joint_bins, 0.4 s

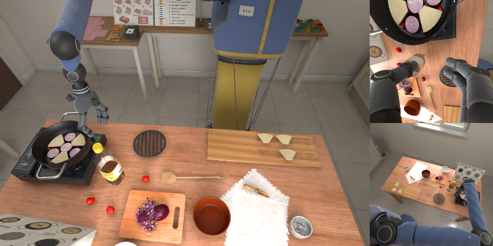R joints 107 77 -113 98 -74 1 -63, 705 -659 240, 17 3 -98, -98 11 -17, 65, tips 0 -44 177, 15 43 178, -15 43 178. Torso joints 908. Base. Camera 1222 -151 970, -63 -13 -77, -17 98 -3

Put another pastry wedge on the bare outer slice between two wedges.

131 123 125 166 126 119 221 108 128 128 128 128 128 128 128 128 128 126 128 128 128
